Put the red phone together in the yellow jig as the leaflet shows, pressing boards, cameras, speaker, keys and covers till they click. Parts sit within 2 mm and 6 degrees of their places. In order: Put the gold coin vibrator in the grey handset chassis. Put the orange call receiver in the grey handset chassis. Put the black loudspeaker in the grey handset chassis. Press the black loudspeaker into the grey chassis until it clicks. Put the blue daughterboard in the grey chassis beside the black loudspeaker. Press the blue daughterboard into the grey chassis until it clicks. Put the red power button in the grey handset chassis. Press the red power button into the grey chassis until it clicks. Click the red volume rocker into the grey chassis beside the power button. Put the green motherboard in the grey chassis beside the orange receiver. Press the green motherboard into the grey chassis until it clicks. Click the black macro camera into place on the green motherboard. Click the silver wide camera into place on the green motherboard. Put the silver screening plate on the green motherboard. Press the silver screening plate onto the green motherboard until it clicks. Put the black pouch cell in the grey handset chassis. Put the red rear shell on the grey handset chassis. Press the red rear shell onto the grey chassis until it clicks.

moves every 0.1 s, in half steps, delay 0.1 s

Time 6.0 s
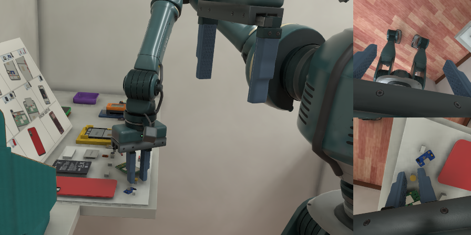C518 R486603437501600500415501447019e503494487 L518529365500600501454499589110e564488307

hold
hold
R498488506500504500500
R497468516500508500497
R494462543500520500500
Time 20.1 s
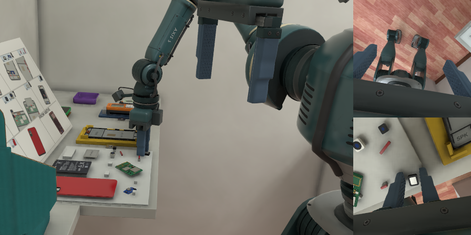C518 R485605480501600499522500598025e519485497 L518529365500600501455499589110e564488307

hold
hold
hold
R500496500500504500500
R498476504500516500500
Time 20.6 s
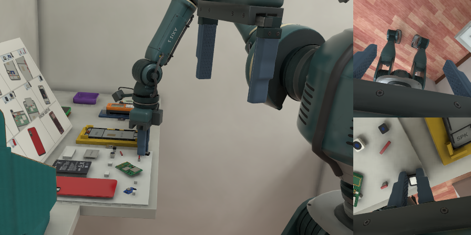C518 R485605480501600499522500598015e519485497 L518529365500600501454499589110e564488307

R497456512500532500500
R492454529500558500500e539482510
R487468545500578500500e531490513
R485484555500588500500e514494504
R484494556500590500500e498496495
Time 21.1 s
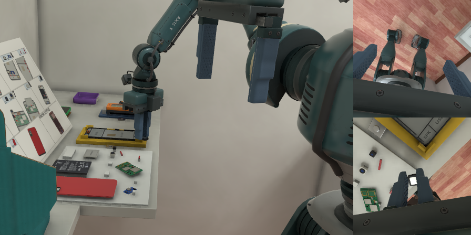C518 R483596487500600499566500576015e527481498 L518529365500600501455499589110e564488307

R484500558502592501500e488500493
R484506558502588501500e483506493
R486518548500568500500
R489528535500546500500
R494520519502524501500
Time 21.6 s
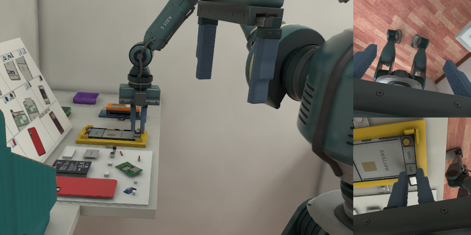C518 R479598501500600499599500511015e524482498 L518529365500600501454499589110e564488307

R499508506
R500500500500500500500
hold
hold
R501508498
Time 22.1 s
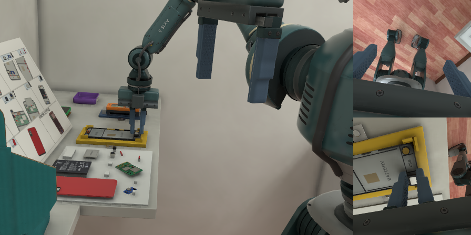C518 R479600503500600500600500504015e522484498 L518529365500600501454499589110e564488307

R501516498
R501514498
hold
hold
hold
R500500500498500499510
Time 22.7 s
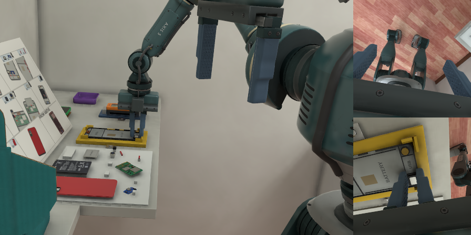C518 R479602502500600500600500504015e521485498 L518529365500600501455499589110e564488307

R500500500500500500506
hold
hold
R500498500
R500494500
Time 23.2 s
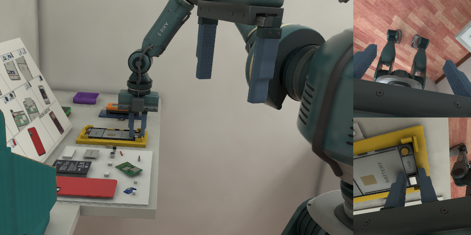C518 R479602502500600500600500504021e521485498 L518529365500600501454499589110e564488307

R500490500
R500492500
R500496500
hold
hold
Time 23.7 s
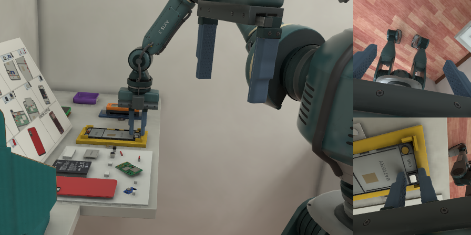C518 R479601502500600500600500504021e522484498 L518529365500600501454499589110e564488307

R500500500500500500479
hold
hold
hold
hold
hold
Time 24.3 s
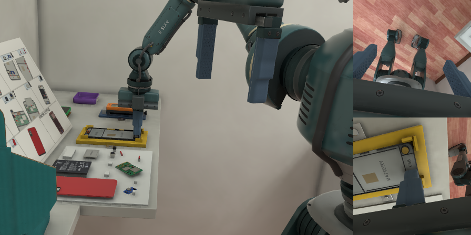C518 R479601502500600500600500504000e522484498 L518529365500600501454499589110e564488307

hold
R496504498
R494510499500502500500
R496514500
R498514499
R500520500
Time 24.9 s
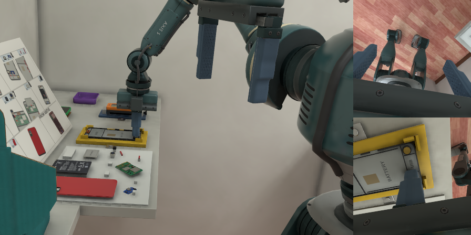C518 R478602502500600500600500503000e520485498 L518529364500600501455499589110e564488307

R500524500
R500524500
hold
hold
R502504501
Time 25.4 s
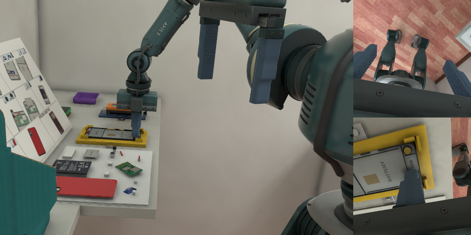C518 R478602502500600500600500503000e520486498 L518529364499600501454499589110e564488307

R502488501
R500484500
R501488498500500500500
hold
hold
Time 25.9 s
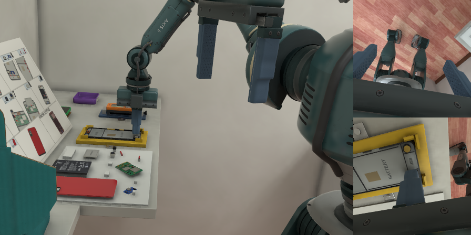C518 R478600502500600499600500503000e522484497 L518529364500600501454499589110e564488307

hold
hold
R501486483500488500536
R502474464500472500500
R503476442500446500500
R505488428500424500500
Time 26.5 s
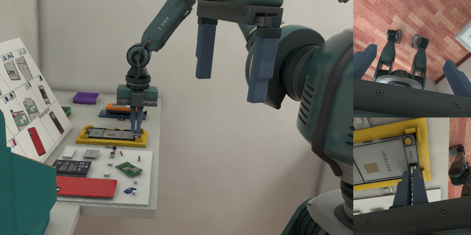C518 R478597499500600499599500513008e523482496 L517529365500600501454499589110e564488307

R506496426500414500500e506504511
R504500430500414500500e504514521
R503500432500414500500e497516516
R504500434501414498500e492514508
R505502437499414497500e487516505
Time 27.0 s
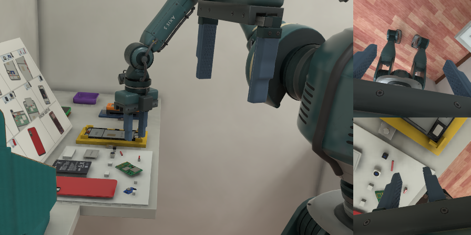C518 R480595480500600500562500578036e524483498 L518529365500600501454499589110e564488307

R503502438498414499500e484516506
R503500438498414499500
R505500439500414500500
R505502437500414500500
R503500438498414499500
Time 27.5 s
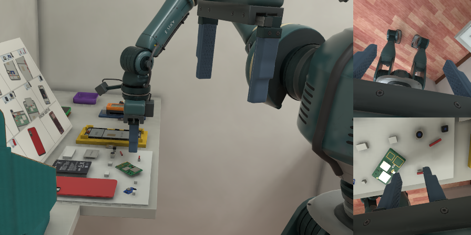C518 R481595463501600501485500599036e519487499 L518529365500600501455499589110e564488307

R505500439498414499500
R504500436498414499500
R505502433498414499500e464512473
R504502430498414499500
R504506425498414499500
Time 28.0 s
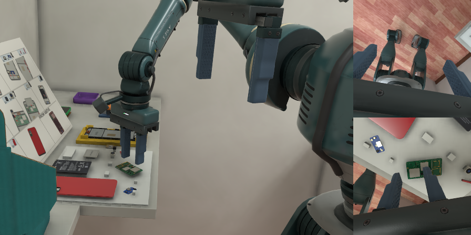C518 R482595446501600500418501557036e511492495 L518529365500600501454499589110e564488307

R503512427500418500500
R504524445500438500500
R503532467498460499500
R501522487498482499500
hold
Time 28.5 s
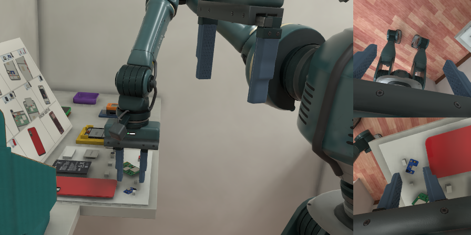C518 R483600430501600501400501497036e500495483 L518529364500600501454499589110e564488307

R500500500
hold
R500502500
R500510500
R500518500499500502500e492516503
R500518500e492522509
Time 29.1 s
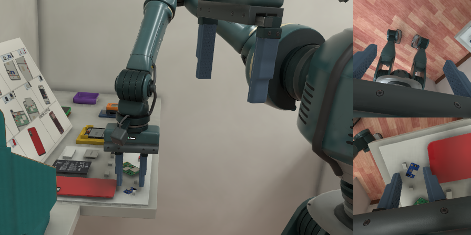C518 R483602430501600500400501495036e499496482 L518529365500600501454499589110e564488307

R500514500e493520510
hold
R498502499
hold
hold
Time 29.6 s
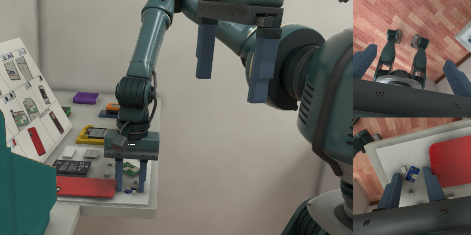C518 R483605430500600500400500495036e497500484 L518529365500600501454499589110e564488307

R500500500500498500496
hold
R500500500500500500496
hold
R500500500500500500496
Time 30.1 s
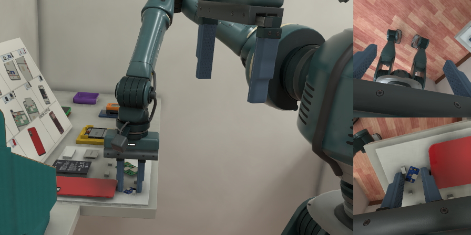C518 R483605430500600500400500495029e497500484 L518529365500600501454499589110e564488307

hold
R500500500500500500496
hold
R497500501500500500496
hold
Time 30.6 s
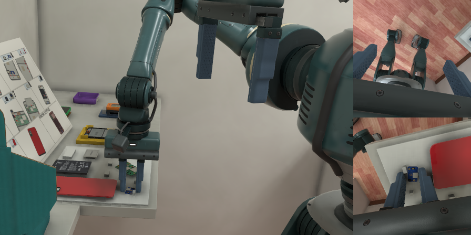C518 R484605430501600500400501494022e497500484 L518529365500600501454499589110e564488307

R497500501500500500496
hold
hold
hold
hold
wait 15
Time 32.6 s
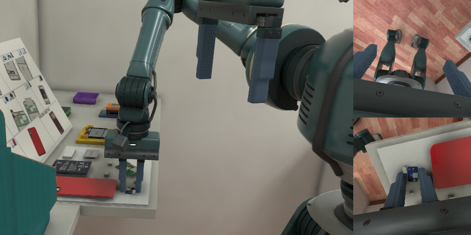C518 R484605430501600500400501494022e497500484 L518529365500600501454499589110e564488307

hold
hold
hold
hold
hold
hold
R497500501500502500505
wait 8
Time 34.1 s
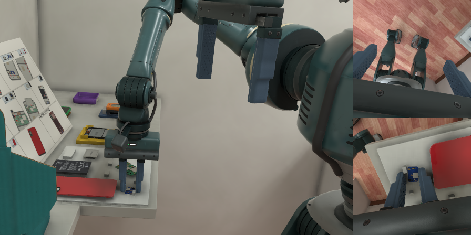C518 R484605430501600500400501495022e497500484 L518529365500600501454499589110e564488307

hold
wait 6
R497498501
R498486499
R498472499
R498468499
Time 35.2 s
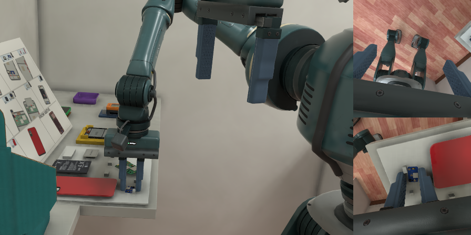C518 R484604430501600500400501495022e498499484 L517529365500600501454499589110e564488307

R498474499
R500486500
hold
hold
hold
R499482517500512500500
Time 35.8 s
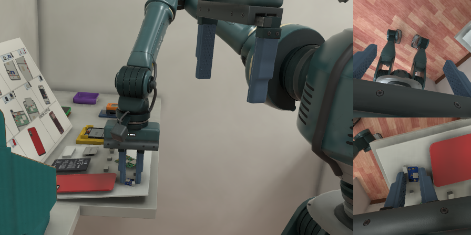C518 R483600430501600500400501495022e500498486 L517529365500600501454499589110e564488307

R499468539500530500500
R496472566499556502500
R494486585500578500500
R497498588500588500496
R497500584502590501500e553502549
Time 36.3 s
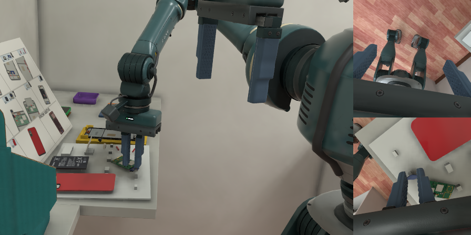C518 R482595442501600499406501533017e509498499 L518529365500600501455499589110e564488307

R496502581503592499496e547488531
R496502579503592499500
R495500576502592501497
R496500575502592501500
R496500575500592500497
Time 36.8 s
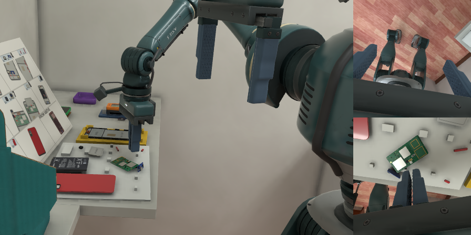C518 R481595463500600499463501593002e522496508 L517529365500600501454499589110e564488307

R496500575500592500500
R496500575503590499500e518470488
R496500575503590499500
R495500576500590500500
R496502581500590500500
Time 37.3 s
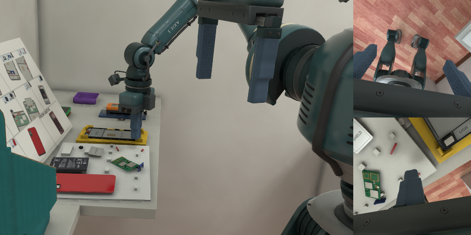C518 R480595483501600500546500589000e529489507 L518529365500600501454499589110e564488307

R496504585500588500500
R496508585502584501500
R496518566502562501500
R498528540501538498500
R498520519501516498500
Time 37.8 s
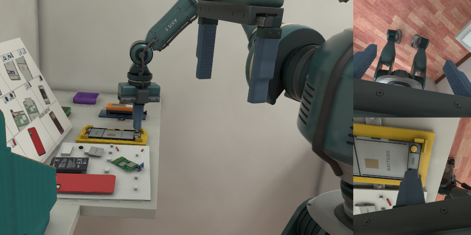C518 R478597504500600499595500532000e530488507 L518529365500600501455499589110e564488307

R499508506502504501500
hold
hold
R500482500500500500540
R500466500500500500540
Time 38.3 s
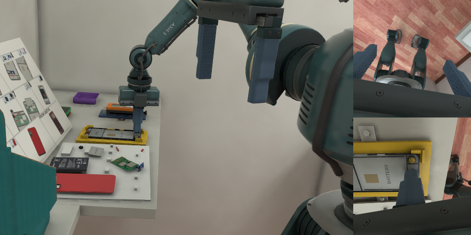C518 R478600507500600500597500525000e529490508 L518529365500600501454499589110e564488307

R500460500500500500540
R500464500500500500540
R500478500498500499540
R500494500498500499540
R500500500500500500540
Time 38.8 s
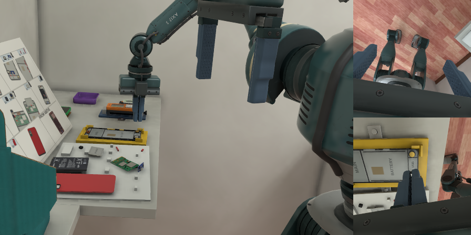C518 R478592507500600499597500525007e533486507 L518529365500600501454499589110e564488307

R500500500500500500534
hold
hold
hold
hold
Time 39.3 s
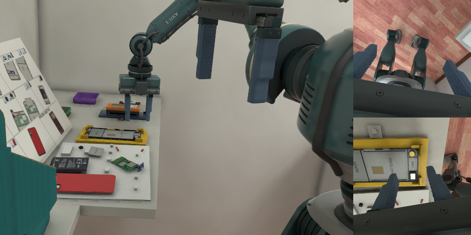C518 R478592507500600499597500524050e533486507 L518529365500600501454499589110e564488307

R500480500
R506460502
R529452514
R557456529
R580468543
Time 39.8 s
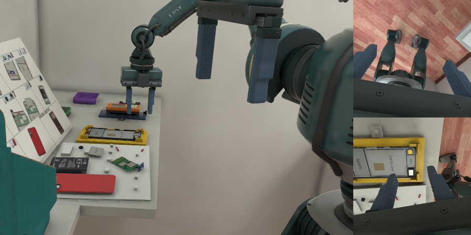C518 R481585508500600499597500525050e538482506 L517529364500600501454499589110e564488307

R592484548
R591496546
R578500540
R558500532e549502502
R543500523e551516513
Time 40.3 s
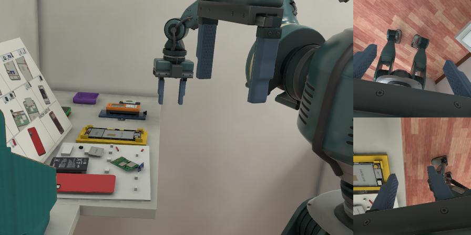C518 R503581520499600499597501524050e558477505 L518529365500600501454499589110e564488307

R523500512e535516515
Re512508507
hold
hold
R484504487500496500466
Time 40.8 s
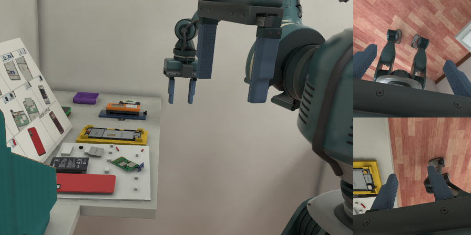C518 R508581523500600499597500525050e566480507 L518529365500600501454499589110e564488307

R465510470500486500500
R444516452500468500500
R432518440502450501500
R423520432502434501500
R419522430502424501500
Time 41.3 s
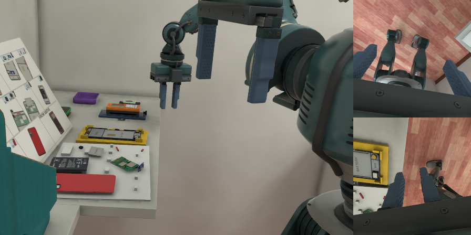C518 R498583513500600500589500546022e556482509 L518529365500600501454499589110e564488307

R419522430501420498500
R421522431501420498500e430558526
R422522429502420501500
R422524429502422501500
R427530436500432500500
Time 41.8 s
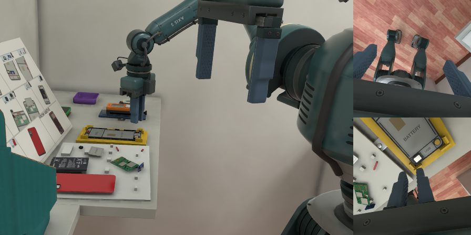C518 R476589494500600501535499594016e537495515 L518529365500600501455499589110e564488307

R438536447500446500500
R461540468500464500500
R482538486500482500500
R493522495499492502500
hold
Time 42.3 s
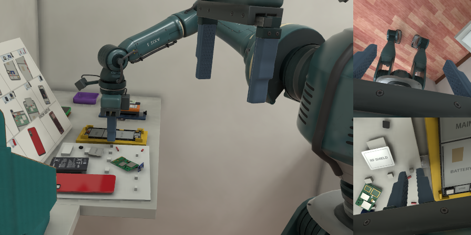C518 R463599483501600502492498600016e523515517 L517529365500600501455499589110e564488307

hold
hold
hold
R500508500
R500516500
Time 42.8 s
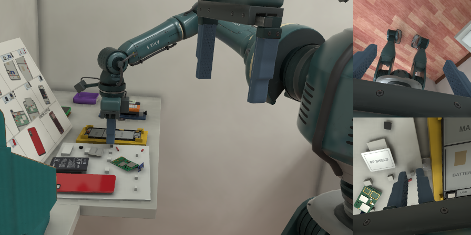C518 R463600483500600502490498600016e522515517 L518529365500600501454499589110e564488307

R500518500
R500512500
R500506500
hold
hold
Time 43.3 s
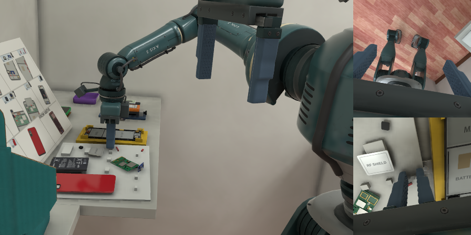C518 R463603483500600502491498600016e522517518 L518529365500600501454499589110e564488307

R500500500500500500484
hold
hold
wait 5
R501500498502500501500
hold
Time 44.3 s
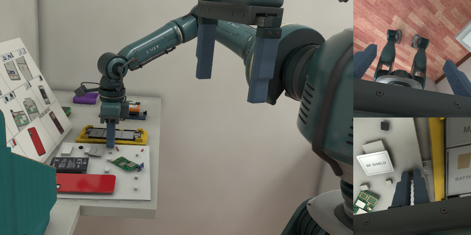C518 R463603483500600502491498600007e522517518 L518529365500600501455499589110e564488307

R500498496
R501498494
R501498492
R500498489
R500498489
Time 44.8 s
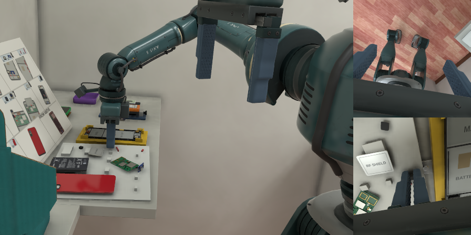C518 R463603482499600503491497600007e522518518 L517529365500600501455499589110e564488307

R499498491
R499498491
R499498491498500499500
R499498491
R501498494
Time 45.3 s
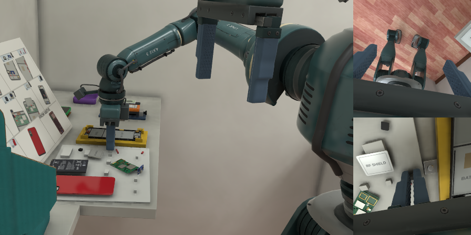C518 R463604481500600502491498600007e521519518 L517529365500600501454499589110e564488307

R500500496497498501500
R500500496
R500500496
R500500496497500501500
hold
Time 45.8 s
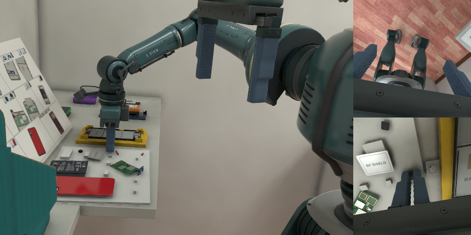C518 R463604480500600501491499600007e521520518 L518529365500600501455499589110e564488307

hold
R499502497
hold
hold
hold
R500500500500500500500
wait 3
R500500500500500500530
